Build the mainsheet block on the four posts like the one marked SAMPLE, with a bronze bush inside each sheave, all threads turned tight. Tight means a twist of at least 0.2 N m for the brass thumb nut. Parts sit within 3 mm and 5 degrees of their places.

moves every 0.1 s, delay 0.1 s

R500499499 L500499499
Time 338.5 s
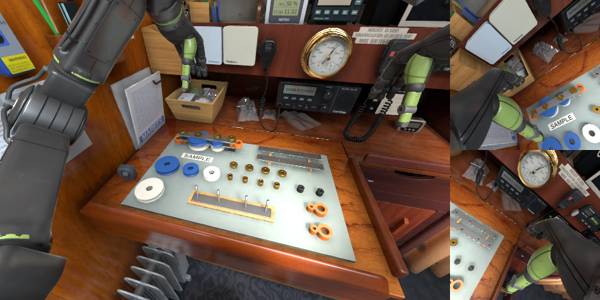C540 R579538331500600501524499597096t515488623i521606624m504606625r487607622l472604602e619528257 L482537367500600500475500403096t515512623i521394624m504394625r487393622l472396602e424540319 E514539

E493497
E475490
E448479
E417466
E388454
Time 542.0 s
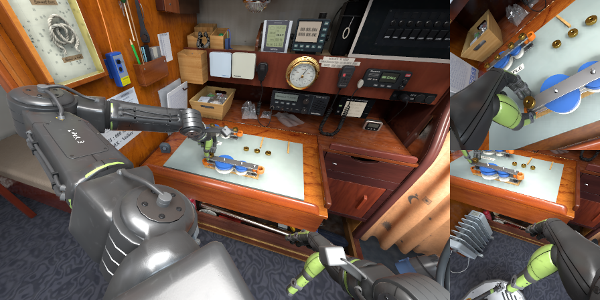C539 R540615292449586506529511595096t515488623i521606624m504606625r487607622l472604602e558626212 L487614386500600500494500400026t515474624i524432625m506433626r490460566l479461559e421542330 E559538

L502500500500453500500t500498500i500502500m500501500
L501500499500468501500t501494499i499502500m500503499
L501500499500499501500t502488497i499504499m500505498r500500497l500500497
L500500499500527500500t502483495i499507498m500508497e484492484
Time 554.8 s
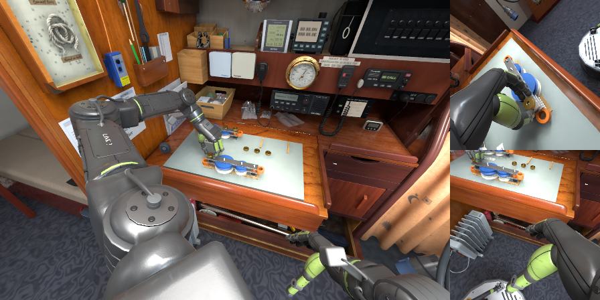C539 R540615291449586505529511595096t515488623i521606624m504606625r487607622l472604602e558626211 L487613387500600500401500516029t514476624i524431625m507431625r490458558l478459552e423550334 E559538

L499500499500450500500r501503504l501502505
L500500499500457500500r501502504l500500503
L500499499501463500500
L500499499501469500500r500500502l501500502
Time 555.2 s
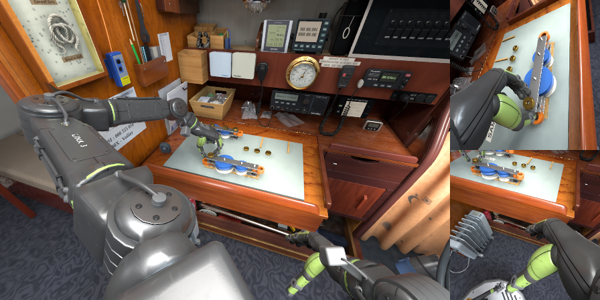C539 R540615292449586505529511595096t515488623i521606624m504606625r487607622l472604602e558626211 L487614387500600500409500458031t515476624i524431625m507431625r491461563l478460557e417539325 E559538

L501499499500473500500r499499503l501501502
L502499499500476499500
L502499499500479499500
L502499499499478500500l500500501e506490502
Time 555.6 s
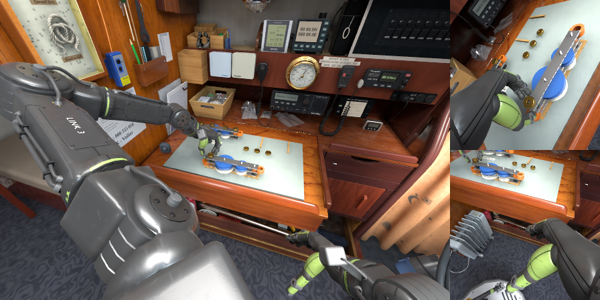C539 R540615292449586505529511595096t515488623i521606624m504606625r487607622l472604602e558626211 L487614387500600500434500425031t515476624i524431625m507431625r490460566l479461559e422526325 E559538

L501499499499475500500
L501499499500469500500
L500499500501462500500t500499500
L501499501501454500500t500495500i500503500m500504500
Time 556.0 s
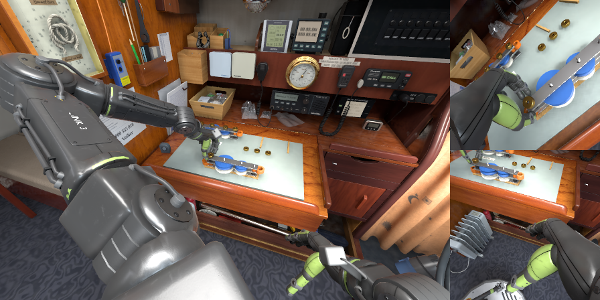C539 R540615292449586505529511595096t515488623i521606624m504606625r487607622l472604602e558626212 L487614386500600499465499406031t515476624i524431625m507431625r490460566l479461560e422530327 E559538

L501499501501448500500
L501500500500449500500t500496500i500503500
L501501499500454501500t500496500i500503500m500504500
L501501498499468501500t500501500i500503500
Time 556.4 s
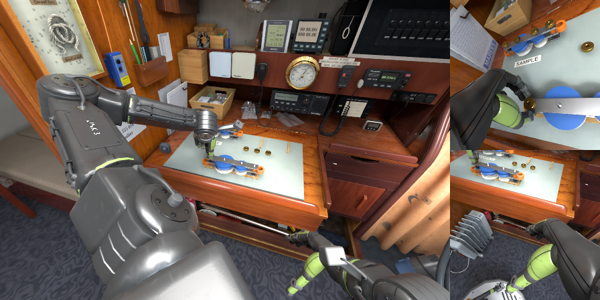C539 R540615292449586505529511595096t515488623i521606624m504606625r487607622l472604602e558626211 L487614387501600500536500407023t515473624i524434625m507435625r490460566l479461560e429541338 E559538

L500500499499486501500i500503500
L500500499t501496499i499500500r500500499l500500499
L500500498500500500500t501488497i499502499m499503498r500500497l500500498
Lt502481495i499506498m499506497l501500497
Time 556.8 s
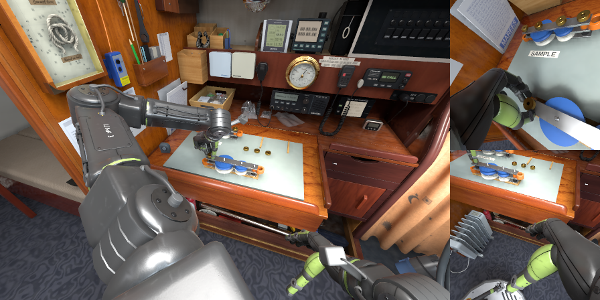C539 R540615292449586505529511595096t515488623i521606624m504606625r487607622l472604602e558626211 L487615387500600500554500416020t515472624i523436625m507437625r490460566l478461559e431544340 E559538

L500499499t501484495i499507498r500500497
L500499500500510500500t501485496i499508498m500506498r500500497l501499497
L500499500500525500500r500500497e485484485
L499499500500540500500m500506498r500500497l501500498
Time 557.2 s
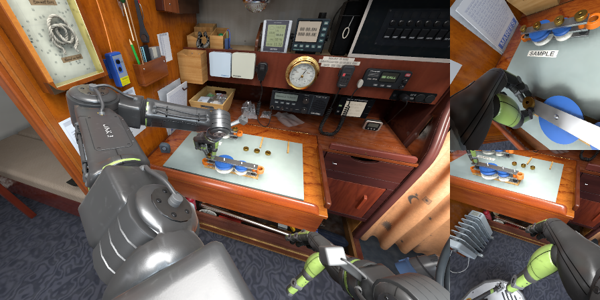C539 R540615292449586505529511595096t515488623i521606624m504606625r487607622l472604602e558626211 L487615386501600500544500410017t515469624i523436625m506438624r490460562l479460556e428541337 E559538

L500499499500551500500r500500497l500500498
L500499499500553500500
L500499498500549500500r500499497l500500498
L500499498500541499500e499481488
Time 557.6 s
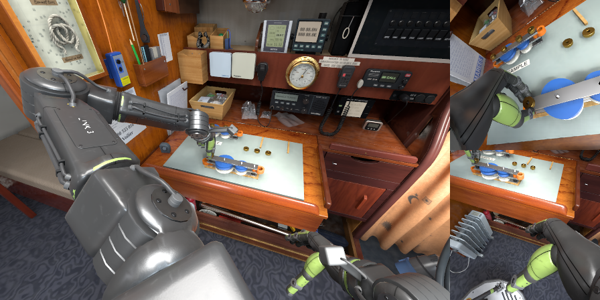C539 R540615292449586505529511595096t515488623i521606624m504606625r487607622l472604602e558626212 L487615387500600499475499403017t516469624i523436625m506438624r490460559l479460553e422530327 E559538

L501500498500534499500t500487496l500499498
L501499499500527499500e512482502
L501499500501522500500t499487496r500499499
L501499500501520500500
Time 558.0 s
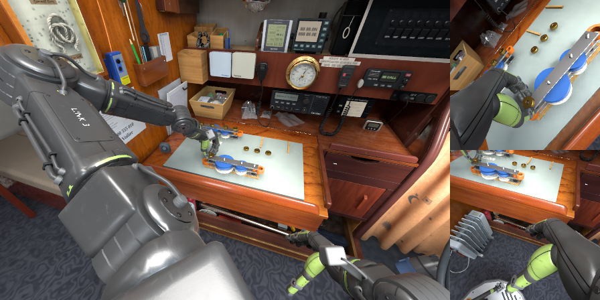C539 R540615292449586506529511595096t515488623i521606624m504606625r487607622l472604602e558626211 L487614386500600500434500424017t516469624i523436625m506438624r490459557l478459552e424524326 E559538

L501499500500521500500
L501499500500525500500r500499499l500499499
L501499499500530500500
L501499499500537500500
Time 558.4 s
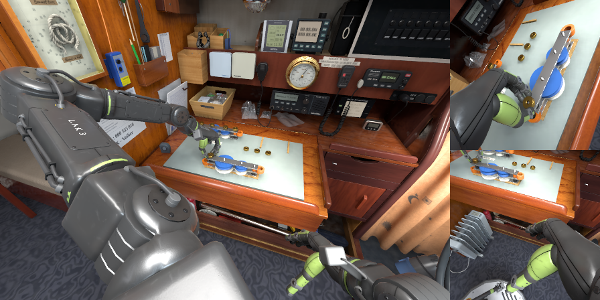C539 R540615292449586505529511595096t515488623i521606624m504606625r487607622l472604602e558626212 L487614387500600500413500450017t516469624i523436625m506438624r490458556l478459551e418538326 E559538

L502499499500543500500
L502499499501548500500
L501498499501553500500
L501498498500547500500
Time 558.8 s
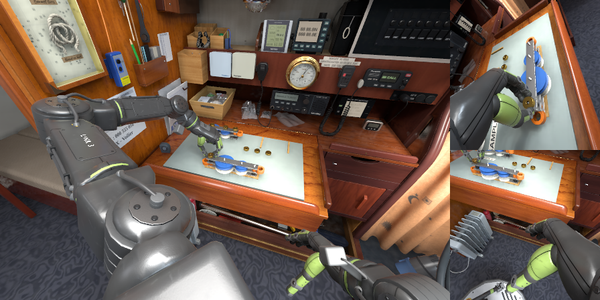C539 R540615292449586506529511595096t515488623i521606624m504606625r487607622l472604602e558626211 L487614387501600501401501513017t515469624i523436625m506438624r490458556l478458550e424550335 E559538

L501498498500533500500
L501498498500522501500
L500498498500519501500t497486495r499499500
L500499498500519501500
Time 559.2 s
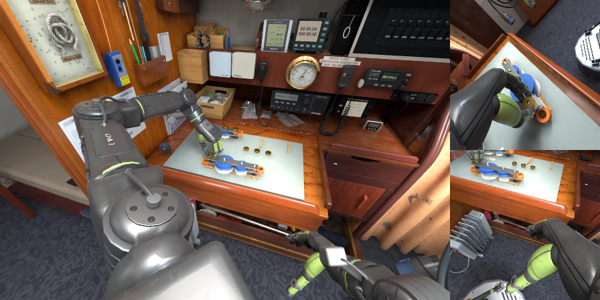C539 R540615291449586505529511595096t515488623i521606624m504606625r487607622l472604602e558626211 L487614387501600500417501556017t516469624i523436625m506439624r490458556l478458550e432553341 E559538

L501499499500494500500
hold
hold
hold
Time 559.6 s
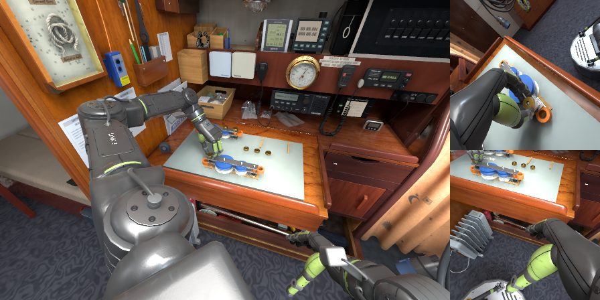C539 R540615291449586506529511595096t515488623i521606624m504606625r487607622l472604602e558626211 L487614387501600500416501555017t513469624i523437625m506438624r490457556l478458550e431553341 E559538

L501498499
Lt500491498i500504499m500503499
L501497498t500498500i500501500m500501500
L501496497501493501500t500502500i500498500m500498500
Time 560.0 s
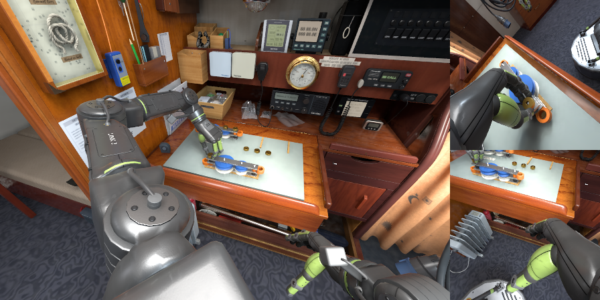C539 R540615291449586505529511595096t515488623i521606624m504606625r487607622l472604602e558626211 L487614387501600500416501555018t514470624i524437625m506438625r489457556l478458550e431553341 E559538

L500496498501477501500t500503500i500496500m500496500
L500496498500462500500t500503499i500495500m500495500
L500498498500451500500i500497500
L500499499500448500500
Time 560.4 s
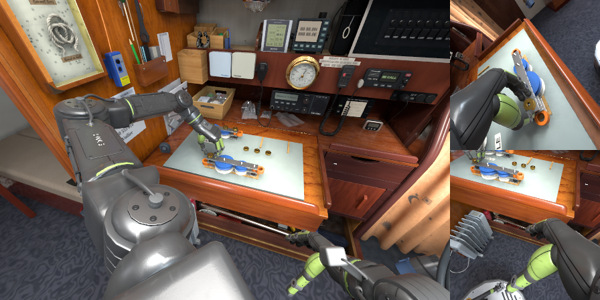C539 R540615291449586505529511595096t515488623i521606624m504606625r487607622l472604602e558626211 L488614386500600500400500507026t513474624i524432625m506433625r489457556l478458550e422547332 E559538

L500499499500451500500t501501500i500499500m500498500r500501504l501501503
L500499499500458500500l500501503
L500499500501465500500t501501501m500498501r500502507l501502506
L501499500501470499500t501501501i500499501l500501503e510467497
